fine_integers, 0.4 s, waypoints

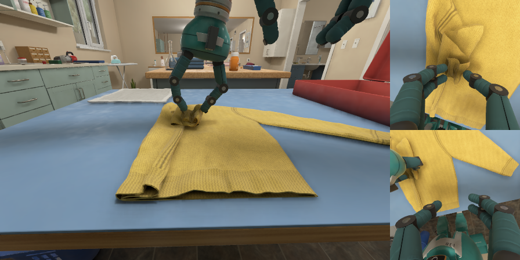R 415 -132 167, 0 0 -100, -17 -98 0, 50, tips 0 -34 145, 12 33 147, -12 33 147. L 504 2 50, -1 19 -98, 18 -97 -19, 29, tips 0 24 145, 12 -22 147, -12 -22 146. Base. Head 0 24. Camera 187 0 132, 91 0 -41, 0 -100 0
41452,-13199,16734,31292,-2725,-55,5006,0,-3409,14545,1151,3308,14651,-1152,3305,14676,50379,165,5032,-29410,-2613,-131,2922,0,2392,14519,1151,-2241,14651,-1152,-2238,14650,0,0,0,2,4195

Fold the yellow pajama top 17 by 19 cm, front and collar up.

41448,-13211,16732,31293,-2725,-55,5008,0,-3420,14541,1151,3338,14643,-1151,3334,14668,50089,-959,5002,-29777,-2642,-68,3229,0,2492,14519,1151,-2448,14692,-1152,-2423,14727,4,-25,-2,-13,4177
